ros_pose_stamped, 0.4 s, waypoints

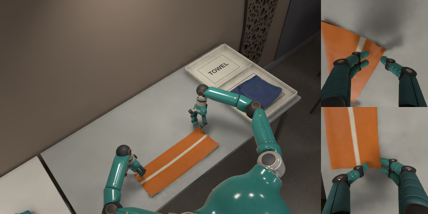R 587 -234 848, -19 26 -95, 98 3 -19, 26, tips 0 -22 146, 12 21 146, -12 21 147. L 547 220 844, -5 -17 -98, 92 38 -11, 26, tips 0 22 145, 12 -21 147, -12 -20 147. Base. Camera -245 495 2367, 55 -32 -77, -57 -82 -7
right_pose: {position: {x: 0.5871, y: -0.2344, z: 0.8484}, orientation: {x: -0.695, y: -0.700, z: -0.027, w: 0.163}}
right_gripper: {position: 0.0264}
right_thumb: {thumb_x: 0.0000, thumb_y: -0.0225, thumb_z: 0.1456}
right_index: {index_x: 0.0115, index_y: 0.0208, index_z: 0.1465}
right_middle: {middle_x: -0.0115, middle_y: 0.0212, middle_z: 0.1466}
left_pose: {position: {x: 0.5473, y: 0.2205, z: 0.8440}, orientation: {x: 0.552, y: 0.829, z: -0.086, w: 0.025}}
left_gripper: {position: 0.0255}
left_thumb: {thumb_x: 0.0000, thumb_y: 0.0221, thumb_z: 0.1454}
left_index: {index_x: 0.0115, index_y: -0.0207, index_z: 0.1468}
left_middle: {middle_x: -0.0115, middle_y: -0.0204, middle_z: 0.1465}
base: {forward: 0.0000, left: 0.0000, turn_left: 0.000}

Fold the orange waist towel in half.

right_pose: {position: {x: 0.5771, y: -0.2298, z: 0.8989}, orientation: {x: -0.624, y: -0.773, z: -0.060, w: 0.096}}
right_gripper: {position: 0.0453}
right_thumb: {thumb_x: 0.0000, thumb_y: -0.0346, thumb_z: 0.1457}
right_index: {index_x: 0.0115, index_y: 0.0331, index_z: 0.1465}
right_middle: {middle_x: -0.0115, middle_y: 0.0330, middle_z: 0.1468}
left_pose: {position: {x: 0.5504, y: 0.2272, z: 0.8941}, orientation: {x: 0.636, y: 0.768, z: -0.070, w: 0.023}}
left_gripper: {position: 0.0449}
left_thumb: {thumb_x: 0.0000, thumb_y: 0.0340, thumb_z: 0.1455}
left_index: {index_x: 0.0115, index_y: -0.0335, index_z: 0.1470}
left_middle: {middle_x: -0.0115, middle_y: -0.0328, middle_z: 0.1467}
base: {forward: 0.0002, left: 0.0000, turn_left: 0.000}
